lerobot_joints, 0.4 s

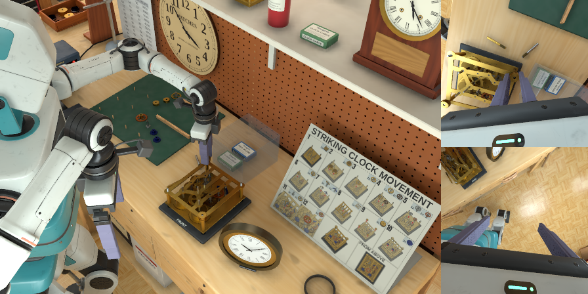R joints 158 55 -114 109 -43 110 -125, 301 -265 412, 0 0 -100, 0 -100 0, 128. L joints 87 38 -88 89 -93 91 28, 511 200 107, 0 1 -100, 38 93 1, 24. Torso joints 354. Base. Camera 465 -866 1199, 6 71 -70, 100 -10 -1
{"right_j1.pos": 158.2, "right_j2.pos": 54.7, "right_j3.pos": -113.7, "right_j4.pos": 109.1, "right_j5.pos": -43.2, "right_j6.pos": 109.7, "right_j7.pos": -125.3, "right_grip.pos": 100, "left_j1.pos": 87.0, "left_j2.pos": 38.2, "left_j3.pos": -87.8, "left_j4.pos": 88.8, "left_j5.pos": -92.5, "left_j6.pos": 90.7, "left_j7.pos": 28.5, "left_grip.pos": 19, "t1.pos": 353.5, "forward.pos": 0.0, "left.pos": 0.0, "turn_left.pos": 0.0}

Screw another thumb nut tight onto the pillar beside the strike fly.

{"right_j1.pos": 158.1, "right_j2.pos": 54.7, "right_j3.pos": -113.7, "right_j4.pos": 109.1, "right_j5.pos": -43.2, "right_j6.pos": 109.7, "right_j7.pos": -125.3, "right_grip.pos": 100, "left_j1.pos": 86.9, "left_j2.pos": 38.1, "left_j3.pos": -87.6, "left_j4.pos": 88.7, "left_j5.pos": -92.7, "left_j6.pos": 90.6, "left_j7.pos": -23.1, "left_grip.pos": 11, "t1.pos": 353.2, "forward.pos": 0.0, "left.pos": 0.0, "turn_left.pos": 0.0}
